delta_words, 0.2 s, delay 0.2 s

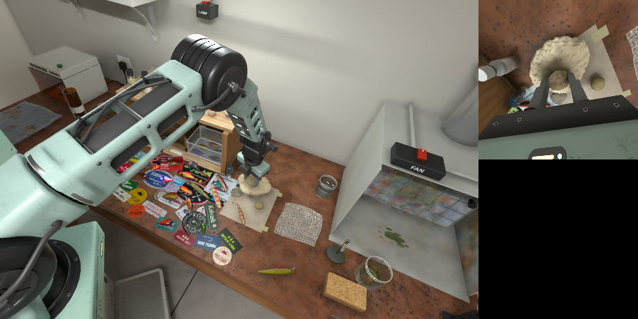R 107 692 568, 7 99 8, 71 0 -71, 38. Camera 740, 6 72 69, 100 -9 0

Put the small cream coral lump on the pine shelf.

R up 53 tipaway 0 close 6
